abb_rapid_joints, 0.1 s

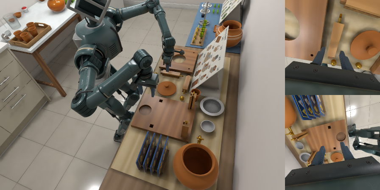R joints 120 77 -94 110 -74 111 -40, 366 -380 294, 1 0 -100, -97 24 -1, 49. L joints 103 13 -117 90 -76 67 56, 462 28 83, 0 0 -100, -24 -97 0, 46. Torso joints 388. Base. Camera 468 -919 955, -14 62 -78, 99 11 -9
T_ROB_R: MoveAbsJ [119.9,76.9,-93.6,109.9,-74.5,111.2,-40.5], vmax, fine, tool0;
T_ROB_R: g_MoveTo 48.8;
T_ROB_L: MoveAbsJ [103.1,13.4,-116.8,89.5,-75.9,67.0,56.4], vmax, fine, tool0;
T_ROB_L: g_MoveTo 45.9;
Set_torso [387.9];
Set_base [0.0,0.0,0.0];

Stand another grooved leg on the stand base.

T_ROB_L: MoveAbsJ [99.8,12.2,-118.5,88.0,-78.4,64.3,56.9], vmax, fine, tool0;
Set_base [-0.1,-0.1,0.0];
